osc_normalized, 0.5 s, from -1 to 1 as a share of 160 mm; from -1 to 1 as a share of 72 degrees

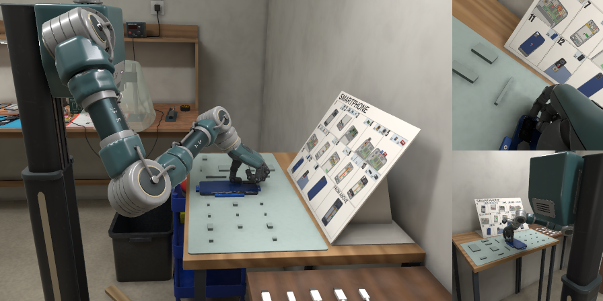R 464 -17 859, 0 6 -100, 100 0 0, 24, tips 16 20 106, 16 74 108, 6 43 75, -10 40 66, -21 39 60. Base. Camera 308 -979 1306, 9 94 -33, 100 -8 2

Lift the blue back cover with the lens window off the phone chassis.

[0.000, 0.000, 0.000, 0.000, 0.000, 0.000, 0.71, 0.005, 0.043, -0.009, 0.010, -0.065, -0.015, 0.000, 0.000, -0.016, 0.001, 0.002, -0.015, 0.000, 0.000, -0.014, 0.000, 0.000, 0.000]
